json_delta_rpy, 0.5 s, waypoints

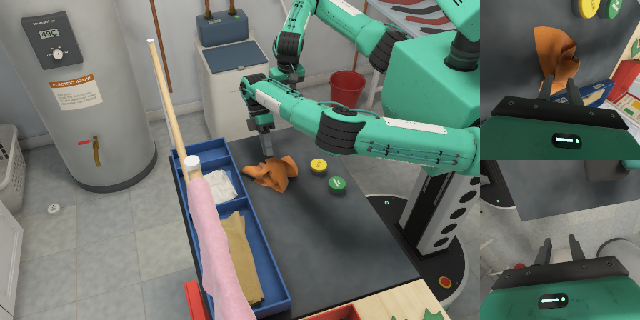R 400 -335 109, 4 0 -100, 100 1 4, 36. L 531 -141 72, 0 58 -81, 1 81 58, 29. Base. Camera 828 675 923, -17 -68 -71, -96 29 -5

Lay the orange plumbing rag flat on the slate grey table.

{"right": {"position": {"x": 0.4, "y": -0.1, "z": 0.0}}, "left": {"position": {"x": 0.8, "y": 19.2, "z": -28.4}, "rotation": {"roll": -0.1, "pitch": -0.1, "yaw": 0.1}}, "base": {"forward": 0.0, "left": -0.1, "turn_left": 0.0}}
